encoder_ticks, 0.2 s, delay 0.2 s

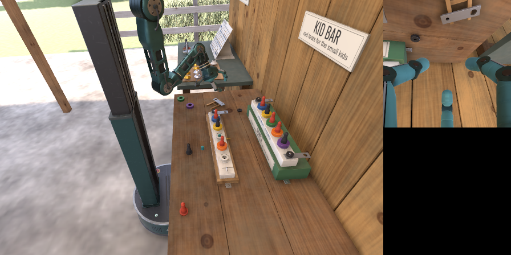R joints -35 -4 124 -33 -112 -42, 414 147 178, 59 26 -77, 16 89 43, 62, tips 0 -39 152, 34 20 153, -34 20 152. Torso joints 840. Base. Camera 155 -908 747, 5 77 -64, 99 -11 -5
1646,2007,3460,1673,772,1571,62,0,-39,152,34,20,153,-34,20,152,840,0,0,2048

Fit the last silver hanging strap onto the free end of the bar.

1584,2110,3259,1556,905,1148,62,0,-39,153,34,20,153,-34,20,152,840,0,0,2048
